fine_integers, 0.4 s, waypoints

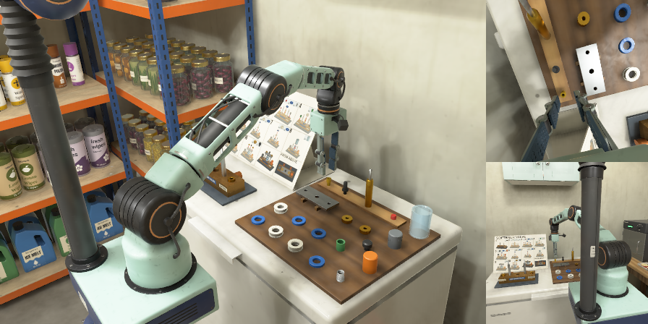R 680 166 95, -1 0 -100, -100 1 1, 35. Base. Camera -235 -722 784, 50 73 -46, 81 -59 -7
68047,16588,9532,22121,-22240,-53,3531,0,0,0

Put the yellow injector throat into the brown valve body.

69147,16789,5435,22095,-22259,-54,3532,-6,21,-1
